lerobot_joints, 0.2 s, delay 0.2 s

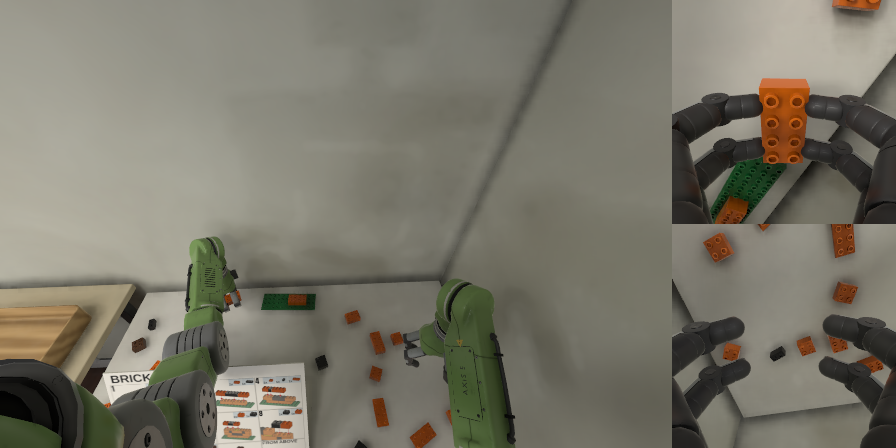R joints -3 -48 84 75 124 142 37, 381 -182 939, 0 0 -100, 0 100 0, 55, tips 18 -35 135, 18 35 135, -18 35 135, -18 -35 135. L joints 27 29 11 49 145 108 -26, 546 431 798, 0 0 -100, 82 57 0, 26, tips 19 20 130, 18 -21 130, -18 -21 130, -18 21 130. Torso joints 762. Base. Camera 115 13 1613, 72 9 -69, 13 -99 0
{"right_j1.pos": -2.8, "right_j2.pos": -48.5, "right_j3.pos": 83.6, "right_j4.pos": 75.1, "right_j5.pos": 124.3, "right_j6.pos": 142.4, "right_j7.pos": 37.1, "right_grip.pos": 43, "right_thumb_x.pos": 18.4, "right_thumb_y.pos": -35.2, "right_thumb_z.pos": 135.1, "right_index_x.pos": 18.4, "right_index_y.pos": 35.4, "right_index_z.pos": 135.3, "right_middle_x.pos": -18.4, "right_middle_y.pos": 35.4, "right_middle_z.pos": 135.3, "right_ring_x.pos": -18.4, "right_ring_y.pos": -35.4, "right_ring_z.pos": 135.3, "left_j1.pos": 26.6, "left_j2.pos": 28.7, "left_j3.pos": 10.6, "left_j4.pos": 49.5, "left_j5.pos": 145.5, "left_j6.pos": 107.8, "left_j7.pos": -26.3, "left_grip.pos": 20, "left_thumb_x.pos": 18.6, "left_thumb_y.pos": 20.4, "left_thumb_z.pos": 130.3, "left_index_x.pos": 18.4, "left_index_y.pos": -21.4, "left_index_z.pos": 129.8, "left_middle_x.pos": -18.4, "left_middle_y.pos": -21.1, "left_middle_z.pos": 129.6, "left_ring_x.pos": -18.4, "left_ring_y.pos": 20.7, "left_ring_z.pos": 129.6, "t1.pos": 761.6, "forward.pos": 0.0, "left.pos": 0.0, "turn_left.pos": 0.0}

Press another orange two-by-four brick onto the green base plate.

{"right_j1.pos": -2.8, "right_j2.pos": -48.5, "right_j3.pos": 83.6, "right_j4.pos": 75.1, "right_j5.pos": 124.3, "right_j6.pos": 142.4, "right_j7.pos": 37.1, "right_grip.pos": 44, "right_thumb_x.pos": 18.4, "right_thumb_y.pos": -35.2, "right_thumb_z.pos": 135.0, "right_index_x.pos": 18.4, "right_index_y.pos": 36.2, "right_index_z.pos": 135.5, "right_middle_x.pos": -18.4, "right_middle_y.pos": 36.2, "right_middle_z.pos": 135.5, "right_ring_x.pos": -18.4, "right_ring_y.pos": -36.2, "right_ring_z.pos": 135.5, "left_j1.pos": 15.9, "left_j2.pos": 25.7, "left_j3.pos": 12.4, "left_j4.pos": 51.4, "left_j5.pos": 144.8, "left_j6.pos": 108.9, "left_j7.pos": -33.1, "left_grip.pos": 9, "left_thumb_x.pos": 18.5, "left_thumb_y.pos": 7.3, "left_thumb_z.pos": 122.6, "left_index_x.pos": 18.4, "left_index_y.pos": -0.4, "left_index_z.pos": 118.8, "left_middle_x.pos": -18.4, "left_middle_y.pos": 0.6, "left_middle_z.pos": 117.8, "left_ring_x.pos": -18.4, "left_ring_y.pos": 0.4, "left_ring_z.pos": 118.9, "t1.pos": 761.6, "forward.pos": 0.0, "left.pos": 0.0, "turn_left.pos": 0.0}
